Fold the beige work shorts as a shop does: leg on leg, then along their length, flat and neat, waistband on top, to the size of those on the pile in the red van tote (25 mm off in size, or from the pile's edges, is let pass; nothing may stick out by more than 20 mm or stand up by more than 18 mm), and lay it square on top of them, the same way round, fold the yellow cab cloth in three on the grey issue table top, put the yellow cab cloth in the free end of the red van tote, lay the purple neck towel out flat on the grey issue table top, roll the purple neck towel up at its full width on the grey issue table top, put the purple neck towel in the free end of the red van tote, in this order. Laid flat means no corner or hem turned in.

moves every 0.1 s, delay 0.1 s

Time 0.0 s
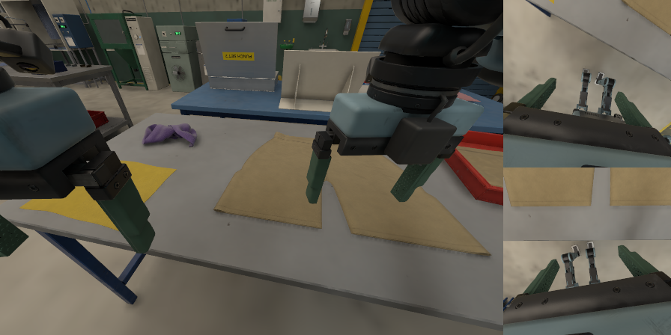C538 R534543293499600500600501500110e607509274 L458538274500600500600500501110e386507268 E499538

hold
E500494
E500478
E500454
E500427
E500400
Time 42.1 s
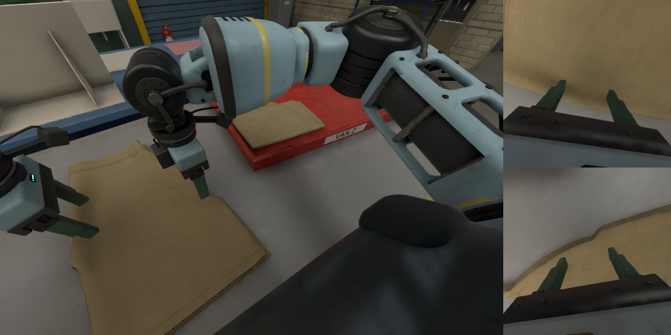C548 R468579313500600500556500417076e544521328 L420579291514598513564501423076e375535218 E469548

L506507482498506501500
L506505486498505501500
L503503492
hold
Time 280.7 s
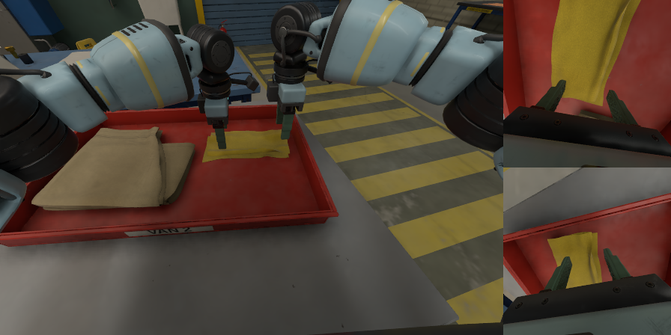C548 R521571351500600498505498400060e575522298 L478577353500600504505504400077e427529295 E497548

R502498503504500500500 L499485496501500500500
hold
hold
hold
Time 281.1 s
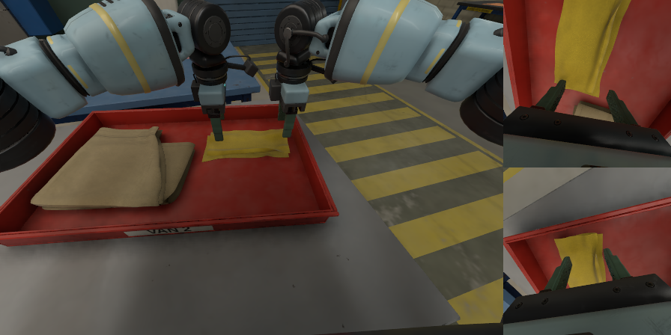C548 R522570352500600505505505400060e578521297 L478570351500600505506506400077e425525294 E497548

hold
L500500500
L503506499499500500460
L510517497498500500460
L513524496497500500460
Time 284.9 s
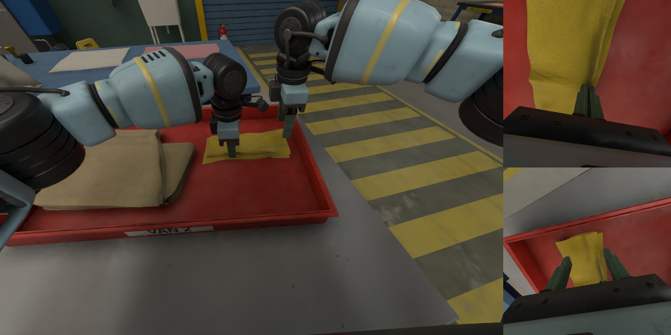C548 R522571352500600505505505400060e578521297 L485589345500600500506500400002e427535295 E497548

L500499499500500500528
L500499498
L501499496
L501499494
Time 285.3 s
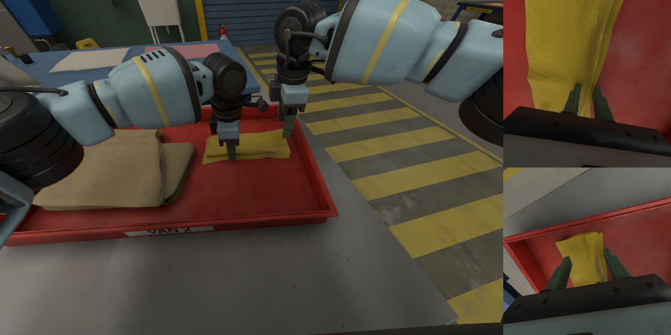C548 R522571352500600505505505400060e578521297 L485589345500600500506500400029e427535295 E497548

L500499493
L500500493
L500500493
L501501493
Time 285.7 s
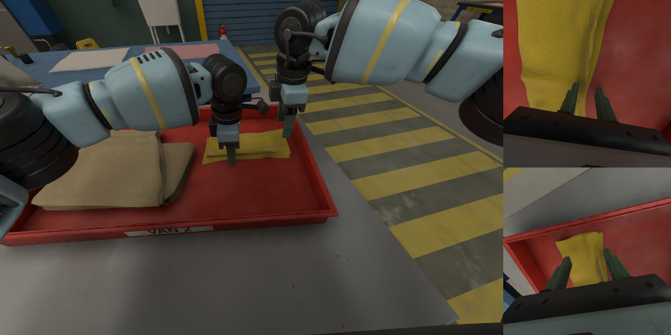C548 R522571352500600505505505400060e578521297 L485589342500600500506500400030e425535295 E497548

L501501493
L500500494
L500500495
L500501496499500500500
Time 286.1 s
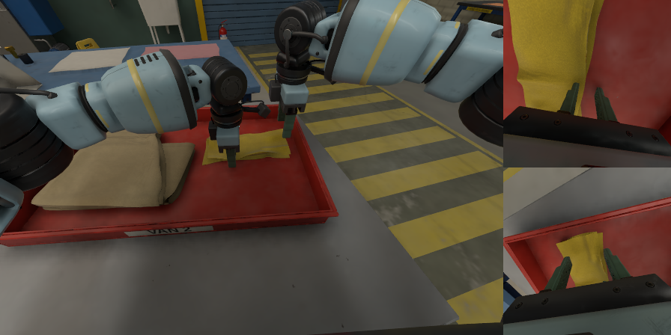C548 R522571352500600505505505400060e578521297 L485589339500600500506500400030e423535295 E497548

L500503498497500500500
L500505499495500499500
hold
L500504499
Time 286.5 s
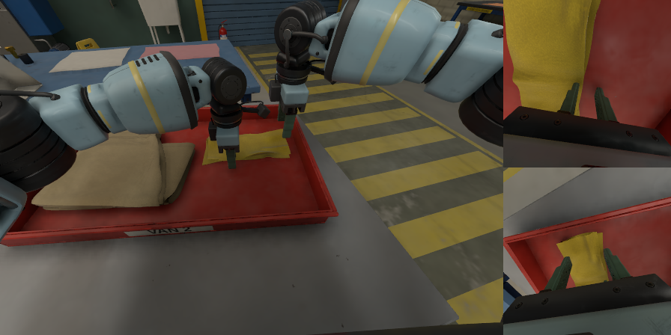C548 R522571352500600505505505400060e578521297 L485589338501600496506496400030e423535295 E497548

hold
hold
L500494499
L500484500
L498474503501500500500e500485499
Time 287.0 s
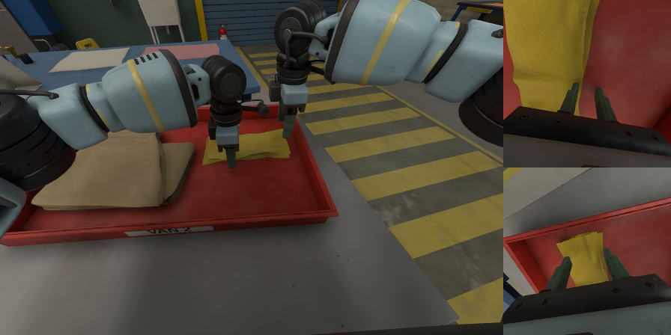C548 R522571352500600505505505400060e578521297 L485588338500600496506496400030e424535295 E497548

L495471505503500501500e500481499
L491471510505500501500e496481497
L487474515505500500500
L485480516504500500500
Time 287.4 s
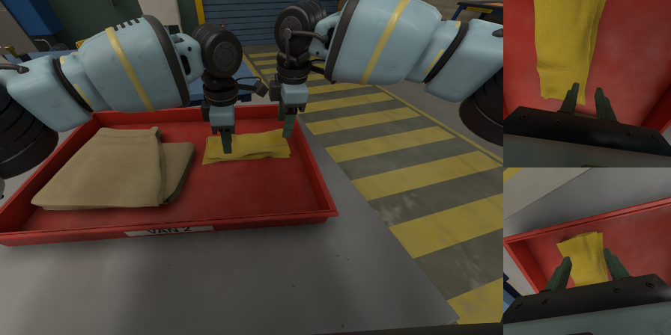C548 R522570352500600505505505400060e578521297 L482576341500600501505501400030e423528294 E497548

L487487514503500500500
L493493509
L497497503
hold
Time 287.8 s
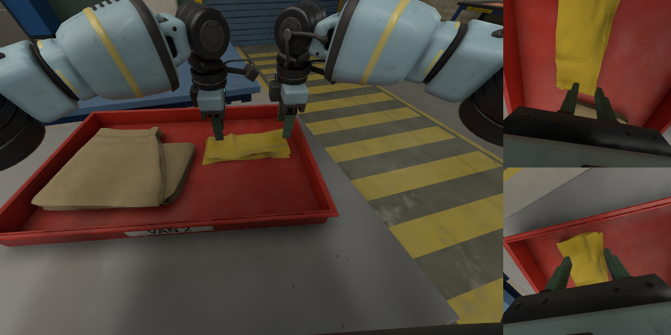C548 R522571352500600505505505400060e578521297 L478571346500600505505505400030e421525293 E497548

L500500500
hold
hold
hold
L501500500
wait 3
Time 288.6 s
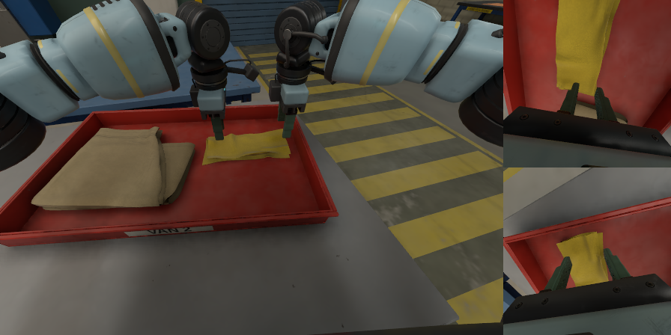C548 R522571352500600505505505400060e578521297 L478571346500600505505505400030e421525293 E497548

R502499499500498500490 L498500499500499500520
R504498498500496500500 L496499497500497500500
R505497497500494500500 L494497497500496500500
R505497496500493500500 L494497497500496500500
R506497495499493500500 L493497496500496500500
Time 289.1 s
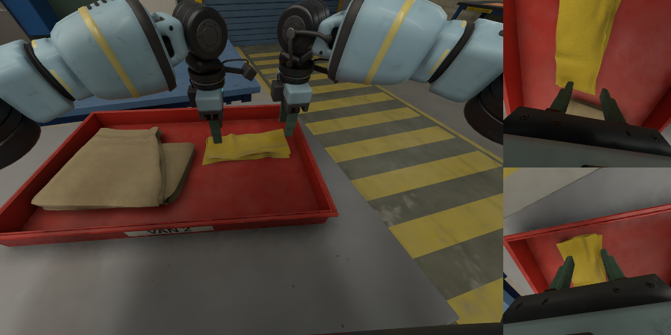C548 R523570351500600505511505401050e580521296 L477570345500600505509505401050e420525293 E497548

R507497495499493500500 L493497496500495500500
R508497495500492500500 L492497496499494500500
R508496494500491499500 L491497495499494500500
R508496494499490499500 L491497495500494500500
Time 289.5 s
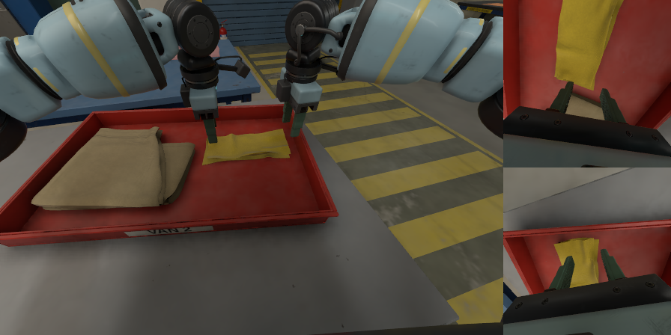C548 R526569349499600505522505403050e583520295 L474569344499600504516504401050e417524292 E497548

R508496494499490500500 L490496495500493500500
R509496493499489500500 L490496494499493500500
R509496493499489499500 L490496494499493499500
R509496493499489499500 L489496494499493499500
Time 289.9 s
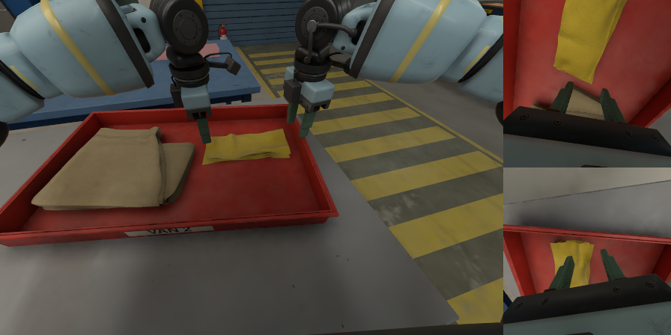C548 R529567346499600503537504407050e588520294 L470567341499600504526504403050e412524291 E497548

R509496493499488500500 L489496494499492500500
R510496492499488500500 L489496494499492500500e490495495
R510496492499488500500 L490496493500492500500
R509496492499487499500 L488496493500491500500
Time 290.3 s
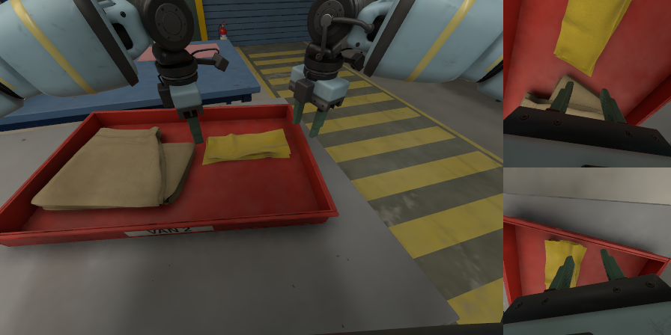C548 R533565343499600502552502415050e592519292 L465565339499600502537502407050e407523289 E497548

R509496492500487499500 L488496493499492500500
R509497491499487500500 L488497493499492499500
R509497491499487500500 L489497493499491499500
R509497491499486499500 L488497493499491500500
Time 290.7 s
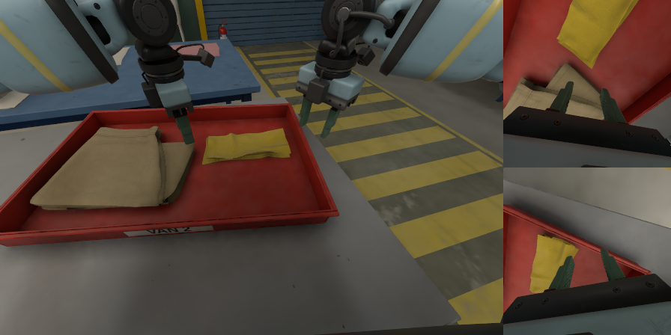C548 R537563339499600502568502427050e597519290 L460563336500600502548502412050e402521287 E497548

R509497491499486499500e508495495 L488497493499491500500
R509497492499487500500e509497495 L488497493499491500500
R508497491499486500500e510501495 L489497493499491500500
R508498491499485500500e509500495 L489498493499491500500
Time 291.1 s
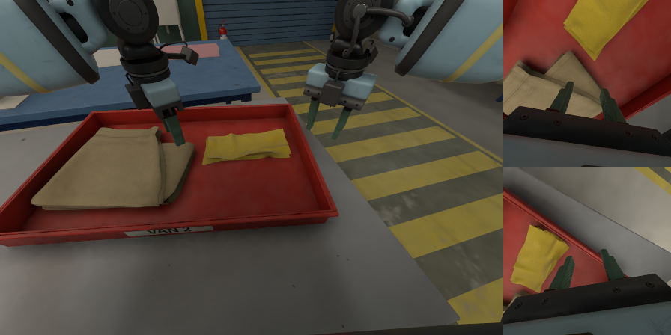C548 R541562336500600501581500442050e601519288 L455563333500600501560501420050e397521284 E497548

R507498491500485500500e509500495 L489498492500492500500
R507497492500485500500 L489498492500491500500
R507498491500485500500 L490498492500491500500
R507499492500485500500 L490498492500491500500
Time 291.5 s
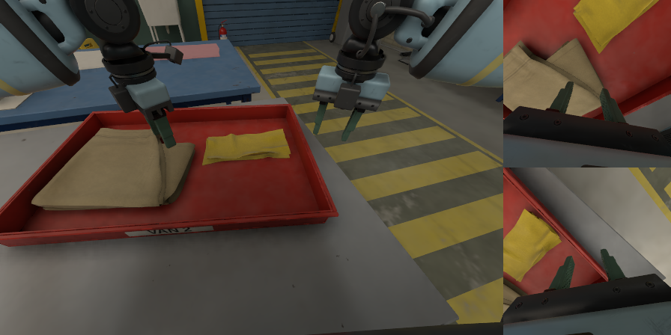C548 R544561332500600500592500462050e605520286 L450562330500600500570501428050e393521281 E497548

R507499492500486500500 L490498491500491500500
R506498492499486500500 L491498491500492500500
R506498492499486500500 L492498491500492500500
R505499492500486500500 L492498491500492500500
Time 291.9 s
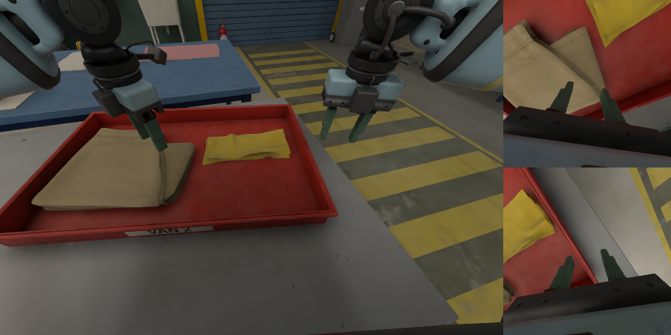C548 R547561328500600500598500482050e608521284 L446561326500600500578501438050e388521278 E497548

R505499493500487499500 L492499491499492500500
R505499493500488499500 L493499491499493500500
R505499493500488500500 L493499492500493500500
R505499494500488500500 L494498492500493500500
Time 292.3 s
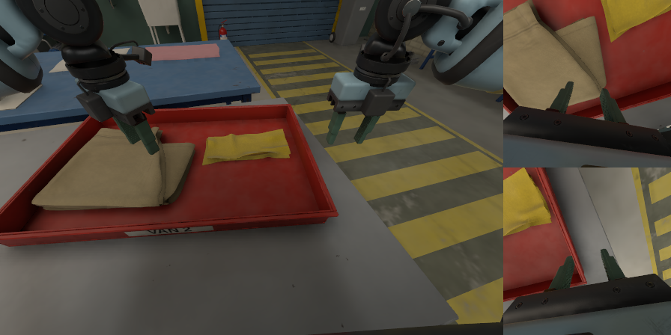C548 R549560325500600500600500502050e611521282 L443561322500600500585500448050e385521276 E497548

R504499494499489500500 L495499492500493499500
R504500494499490500500 L495499493500494500500
R503500495500491500500e504497496 L495500493500495500500
R503500496500492500500 L495499494500495500500
